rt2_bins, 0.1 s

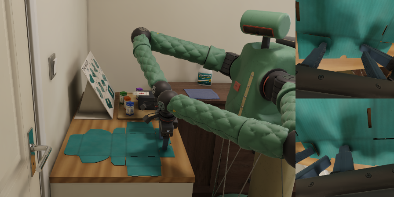R 606 123 15, 9 42 -90, -19 -88 -43, 0. L 619 191 37, -7 -33 -94, -19 -92 34, 80. Camera 1033 1337 647, -27 -90 -33, -96 27 4

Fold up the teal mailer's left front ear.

0 128 128 128 128 128 128 255 128 128 128 128 128 128 70
